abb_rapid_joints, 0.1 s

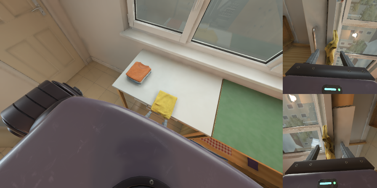R joints -9 5 -70 44 74 28 -41, 327 -54 -3, 98 20 -4, -4 1 -100, 70. L joints -3 9 -88 40 83 13 -31, 328 81 -5, 98 -22 -4, 4 0 100, 70. Torso joints 830. Base. Camera 108 32 762, 41 23 -88, 49 -87 0
T_ROB_R: MoveAbsJ [-9.1,5.3,-70.2,43.5,73.5,27.7,-41.3], vmax, fine, tool0;
T_ROB_R: g_MoveTo 70.2;
T_ROB_L: MoveAbsJ [-2.7,9.4,-88.1,39.6,82.9,12.7,-31.0], vmax, fine, tool0;
T_ROB_L: g_MoveTo 69.8;
Set_torso [829.8];
Set_base [0.0,0.0,0.0];

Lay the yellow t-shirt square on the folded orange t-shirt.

T_ROB_R: MoveAbsJ [-9.6,4.9,-66.7,43.8,71.4,30.8,-42.8], vmax, fine, tool0;
T_ROB_L: MoveAbsJ [-3.3,9.7,-84.7,40.9,80.9,15.4,-32.4], vmax, fine, tool0;
